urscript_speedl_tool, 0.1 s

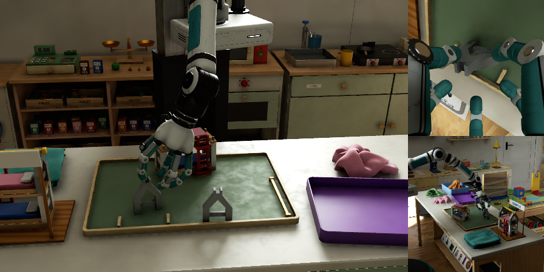R -116 595 1009, -43 88 -17, 78 27 -56, 66, tips 0 -41 147, 40 -12 146, 24 34 146, -24 34 146, -40 -13 146. Base. Camera 703, 0 43 90, 100 0 0

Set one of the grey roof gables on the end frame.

speedl(in_tool([0.011, -0.004, 0.117, 0.00, 0.00, 0.00]), a=5)
rq_move(179)
set_thumb([0.000, 0.035, 0.000])
set_index([-0.031, 0.007, 0.000])
set_middle([-0.023, -0.027, 0.000])
set_ring([0.013, -0.029, 0.000])
set_little([0.034, 0.007, 0.000])
set_base([0.000, 0.000, 0.00])
